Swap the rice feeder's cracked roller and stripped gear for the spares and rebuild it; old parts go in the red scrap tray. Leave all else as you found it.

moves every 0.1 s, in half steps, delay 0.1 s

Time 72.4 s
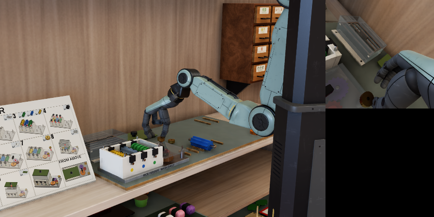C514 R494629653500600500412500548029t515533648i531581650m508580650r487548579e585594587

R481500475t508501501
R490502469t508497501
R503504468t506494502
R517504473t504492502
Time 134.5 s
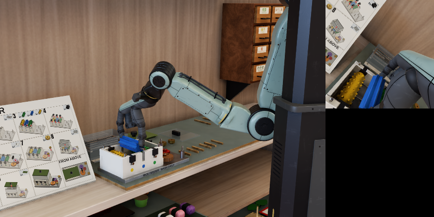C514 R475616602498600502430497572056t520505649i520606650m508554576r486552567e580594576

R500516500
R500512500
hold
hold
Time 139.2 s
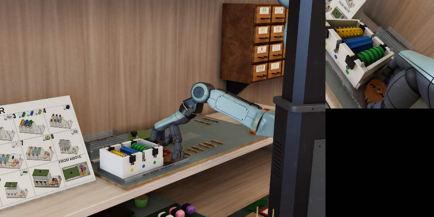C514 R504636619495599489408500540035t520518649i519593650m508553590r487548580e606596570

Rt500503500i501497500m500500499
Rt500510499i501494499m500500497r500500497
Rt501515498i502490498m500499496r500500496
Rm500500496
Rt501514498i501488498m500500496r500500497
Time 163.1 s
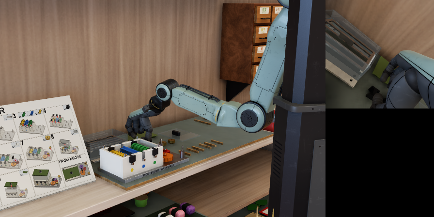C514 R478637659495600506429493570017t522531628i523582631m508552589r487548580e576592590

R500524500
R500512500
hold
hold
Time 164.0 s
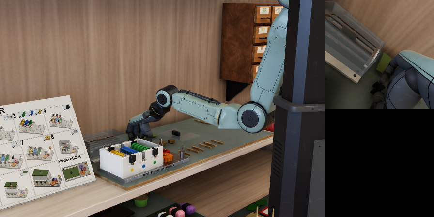C514 R479642659495600506429493570011t522535628i523578631m508552589r487548580e577592589

Rt500501500i501495500
Rt500502500i500495500
Rt500499500i500499499
Rt500502499i500498498m500500498r500500498
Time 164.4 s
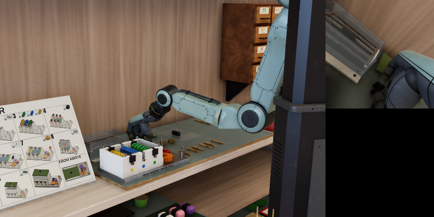C514 R479642659495600506429493570008t522536629i524573631m508552589r487548580e577592589

Rt501503498i501497498m500500496r500500496
hold
Rt501504499i501496499m500500496r500500496
Rt500504499m500500496r500500497
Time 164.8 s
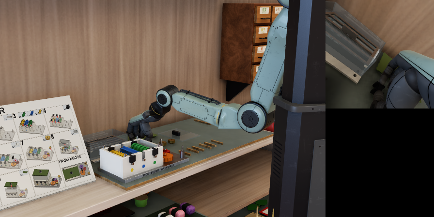C514 R479642659495600506429493570007t523537628i524573630m508552585r487548576e577592589

Ri500495499m500500496r500500497
Rm500500496r500500497
R500498500
R500488500m500500496r500501497
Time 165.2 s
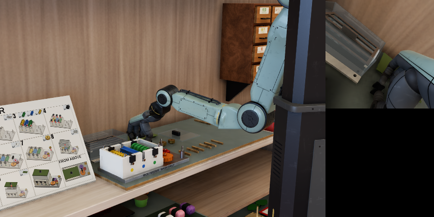C514 R479642659495600506429493570007t522537629i524572631m508552580r487548572e577592589

R500474500
R500450500m500501497r500501497
R501428498
R500410493m500501499r500501498
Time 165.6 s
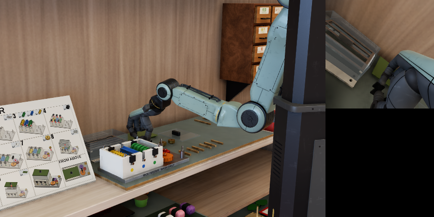C514 R479634659495600506429492570007t522536629i524572631m508553577r487549569e577592589

R500406483
R504424452498500499500r500502499
R509450421
R510478402
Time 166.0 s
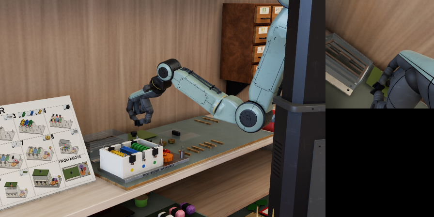C514 R480615649495600506429492570007t522537629i524572631m508554576r487551567e576592587

R510494395498502499500
R511502393
R513502394
R513502394
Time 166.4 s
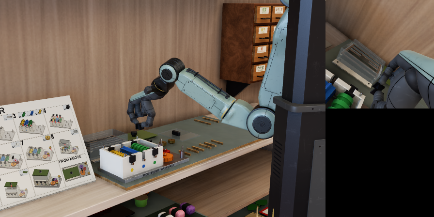C514 R482614629495600506430492571007t522537629i524572631m508554576r487552567e582594581

R511502393498502499500
R510502392
R510504395
R509516411
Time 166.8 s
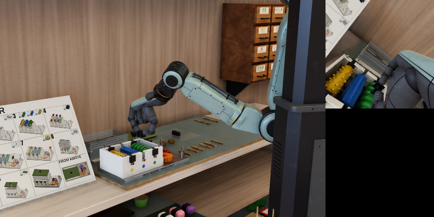C514 R484614605495600506431492572007t522537629i524572631m508554576r487552567e588595575

R508528432
R506532460
R501528484498500499500
R500518497
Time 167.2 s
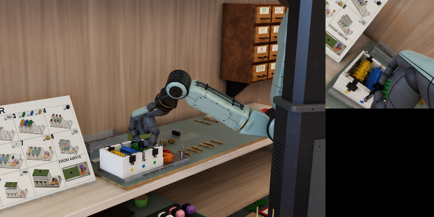C514 R485619593495600506431492572007t522537629i524572631m508554576r487552567e592596574

R500506500498500499500
hold
hold
R502500501499502502500
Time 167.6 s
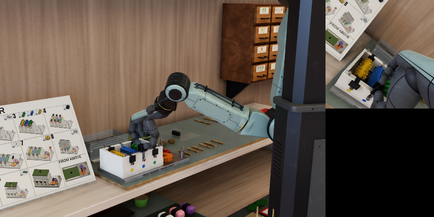C514 R485621593496600505431493572007t522537629i524572631m508554576r487552567e593596574

R500500503500506503500
R500506503
R500514500502502501500
R501520498
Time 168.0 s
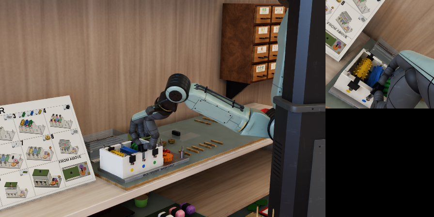C514 R485622593495600506433492574007t522537629i524572631m508554576r487552567e593596574

R500522500
R500518500
R500512500
R500506500
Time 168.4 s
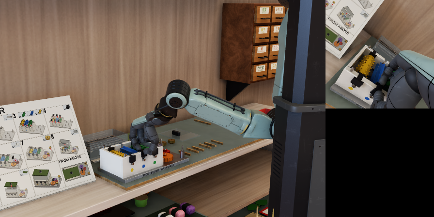C514 R485626593495600506433492574007t522537629i524572631m508554576r487552567e595596574

R500502500
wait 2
Rt500502499i500498499
Rt500501500i500499500
Rt500499500i500501500
hold
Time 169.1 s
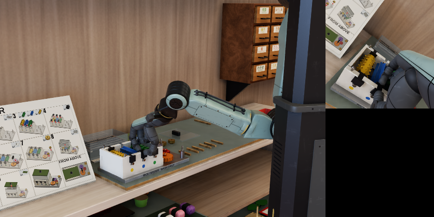C514 R485627593494600506433492574007t522536629i524572631m508554576r487552567e595596574

Rt500499500i500501500
Rt500498500i500502500
Rt500494500i499506500m500500501r500500501
Rt500492500i498511500m500499506r500498506
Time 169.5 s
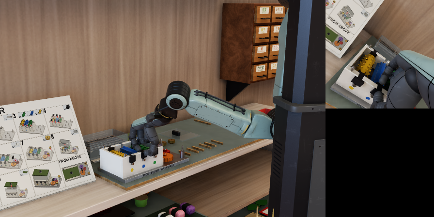C514 R485627593495600506433492574010t522535629i524573631m508554576r487552567e595596574

Rt500496500i498511500m500500507r500497508
Rt500500499i499508500m500500507r500497508
Rt500503500m500500507r500499506
Rt500502500m500499506r500500504
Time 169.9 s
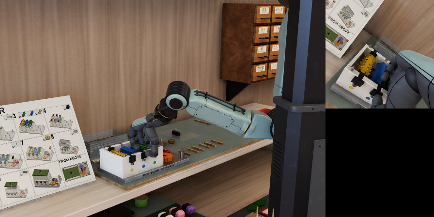C514 R485627593495600506433492574022t522529629i522586630m508553584r487548576e595596574

Ri500499500
Ri500497500
Ri500496500r500500501
Rm500500501
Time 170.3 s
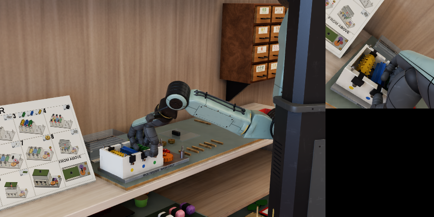C514 R485627593495600506433492574019t522530629i522585630m508552589r487549579e595596574

R500492500i500498500
R500482500
R500468507
R501452520498500499500
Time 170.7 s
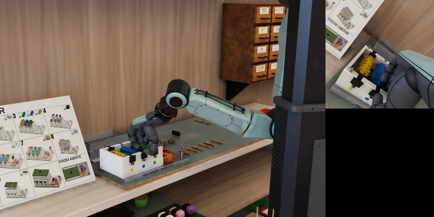C514 R485624593495600506433492574017t522531629i523582630m508552590r487548580e594596574

R502456546497498498500
R503478580498494496500
R501496603496494495500
R502500609496494495500
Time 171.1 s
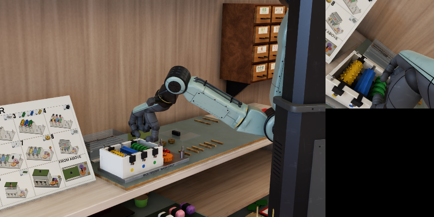C514 R486617606497600504431495572017t522531629i523582630m508552590r487548580e589595576

R504500610496494495500
R502500609496494495500
R502500609498494496500
R502500609498494496500
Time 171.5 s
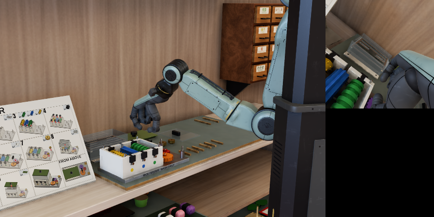C514 R486617630501600500427501568017t522531629i523582630m508552590r487548580e582594582

R504500610498494496500
R504500610498494496500
R503510604498496496500
R503528597498496496500
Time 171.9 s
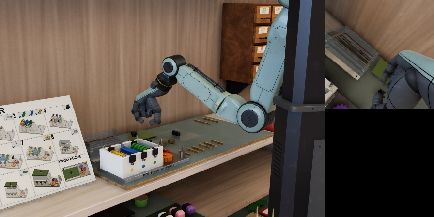C514 R487617652504600497424505565017t522531629i523582630m508552590r487548580e575592591

R502548574500496497500
R500568539500498500500
R499568512
R503550500
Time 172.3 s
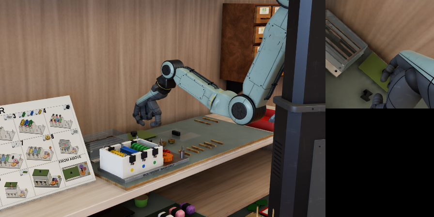C514 R487629668506600494422508562017t522531629i523582630m508552590r487548580e572589599

R502526497
R500510497
hold
hold
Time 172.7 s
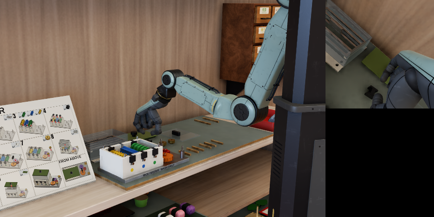C514 R488634668506600495422507563017t522531629i523582630m508552590r487548580e573589598

hold
R501510498
R501522498
R501530498
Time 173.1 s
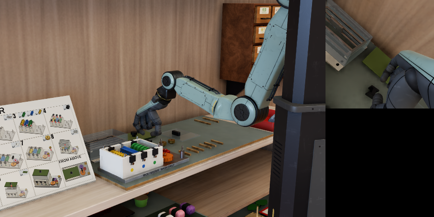C514 R488636668506600496422507563017t522531629i523582630m508552590r487548580e573590598

R500532500
R500526500
R500514500
hold
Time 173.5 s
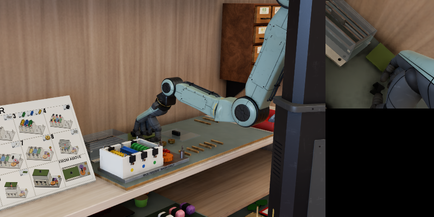C514 R488642668506600495422507563017t522531629i523582630m508552590r487548580e574590597

hold
R500500500t500501500i500498500
Rt500504500i500495500
hold
Rt500504500i501495500
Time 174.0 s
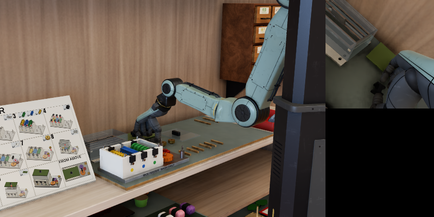C514 R488642668506600496422507563015t522532629i523580630m508552590r487548580e574590597

Ri501495500
Rt500502500i501495500
Rt500502500i500495500
Rt500499500i500499500
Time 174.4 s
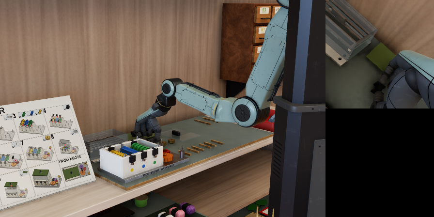C514 R488642668506600496422507563008t522536629i524573631m508552590r487548580e574590597

Rt500501499i500498499m500500498r500500499
Rt501503498i501497498m500499496r500500496
hold
Rt501505498i501495498m500500496r500500496
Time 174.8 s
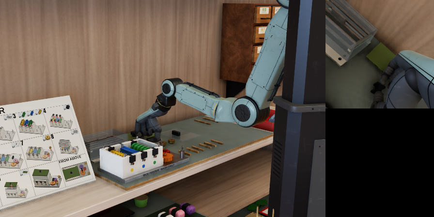C514 R488642668506600496422507563007t522536629i524573630m508552588r487549578e574590597

Rt500504499m500500496r500500497
Rm500500496r500500497
Rm500500496r500500497
R500498500m500500496r500501497
